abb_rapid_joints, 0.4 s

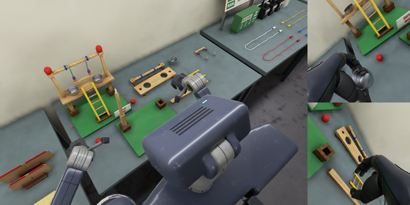R joints 66 39 -51 119 24 -97 -11, 454 -369 145, 7 -36 -93, 99 12 3, 38, tips 15 20 124, 24 73 125, 6 73 126, -10 40 66, -21 39 60. L joints 64 67 -82 126 44 -88 53, 433 204 129, 0 0 -100, -100 -1 0, 52, tips 15 -13 124, 23 -80 125, 7 -79 125, -10 -42 56, -22 -42 51. Torso joints 593. Base. Camera -3 152 951, 47 -35 -81, -60 -80 -1
T_ROB_R: MoveAbsJ [66.3,39.1,-50.7,119.1,23.8,-96.9,-10.9], vmax, fine, tool0;
T_ROB_R: g_MoveTo 38.2;
T_ROB_R: Set_thumb [14.7,20.0,124.1];
T_ROB_R: Set_index [23.8,72.9,125.3];
T_ROB_R: Set_middle [5.9,73.5,125.6];
T_ROB_R: Set_ring [-9.7,40.2,66.0];
T_ROB_R: Set_little [-21.4,39.1,59.7];
T_ROB_L: MoveAbsJ [64.1,67.3,-82.4,125.7,44.4,-87.5,53.5], vmax, fine, tool0;
T_ROB_L: g_MoveTo 51.6;
T_ROB_L: Set_thumb [15.3,-12.8,124.0];
T_ROB_L: Set_index [23.5,-79.5,125.3];
T_ROB_L: Set_middle [6.6,-79.2,125.1];
T_ROB_L: Set_ring [-9.8,-42.4,55.8];
T_ROB_L: Set_little [-21.9,-41.8,50.6];
Set_torso [592.8];
Set_base [0.0,0.0,0.0];

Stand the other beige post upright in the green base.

T_ROB_R: MoveAbsJ [69.7,41.6,-38.9,94.4,40.2,-88.5,-16.4], vmax, fine, tool0;
T_ROB_R: Set_thumb [14.8,20.0,124.1];
T_ROB_R: Set_middle [5.9,73.3,125.5];
T_ROB_R: Set_little [-21.1,39.2,59.1];
T_ROB_L: MoveAbsJ [64.1,67.4,-82.3,125.7,44.6,-87.6,53.4], vmax, fine, tool0;
T_ROB_L: g_MoveTo 36.8;
T_ROB_L: Set_thumb [16.0,-26.9,123.0];
T_ROB_L: Set_index [22.6,-71.8,124.4];
T_ROB_L: Set_middle [6.6,-73.2,124.0];
T_ROB_L: Set_ring [-9.9,-42.6,55.7];
T_ROB_L: Set_little [-21.3,-41.4,50.9];
Set_base [-0.2,0.0,0.0];
